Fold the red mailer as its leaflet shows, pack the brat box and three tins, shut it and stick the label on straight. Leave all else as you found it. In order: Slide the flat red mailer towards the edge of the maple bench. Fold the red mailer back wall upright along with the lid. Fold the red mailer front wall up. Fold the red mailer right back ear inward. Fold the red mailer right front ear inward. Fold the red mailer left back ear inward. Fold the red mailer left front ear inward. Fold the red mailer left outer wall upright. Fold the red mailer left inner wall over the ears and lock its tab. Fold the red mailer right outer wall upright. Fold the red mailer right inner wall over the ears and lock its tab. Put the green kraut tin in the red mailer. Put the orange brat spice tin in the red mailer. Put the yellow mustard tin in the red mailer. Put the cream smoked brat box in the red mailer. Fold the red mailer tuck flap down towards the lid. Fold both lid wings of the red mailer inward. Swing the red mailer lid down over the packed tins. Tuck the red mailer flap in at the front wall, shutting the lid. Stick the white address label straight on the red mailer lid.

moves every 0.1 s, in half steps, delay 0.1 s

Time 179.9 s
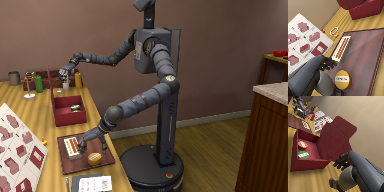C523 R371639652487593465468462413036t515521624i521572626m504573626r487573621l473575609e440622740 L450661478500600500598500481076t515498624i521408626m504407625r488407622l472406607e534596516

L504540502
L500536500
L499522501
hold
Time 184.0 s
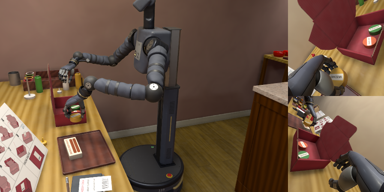C523 R371639652487593465468463413036t515521624i521572626m504573626r487573621l473575609e440622740 L413649543500600500598500479053t515487625i521420625m504419625r488425622l472423609e516607521

L448494589
L446494590
L449496590r500502499
L452496585
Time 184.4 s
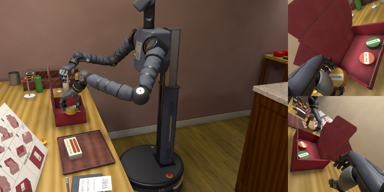C523 R371639652487593465468463413036t515521624i521572626m504573626r487573621l473575609e440622740 L401647563500600500598500479053t515487624i521420625m504419625r488425622l472423609e500614529

L462496568501502501500
L473498548
L487498525
L497498508499500501500
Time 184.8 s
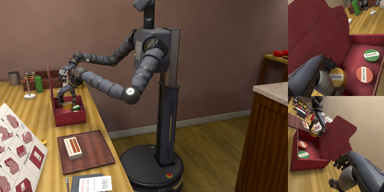C523 R371639652487593465468462413036t515521624i521572626m504573626r487573621l473575609e441622740 L394647576500600500597500478053t515487624i521420625m504419625r487425621l472423609e488618537

L500498500
hold
L501504499
L500524500
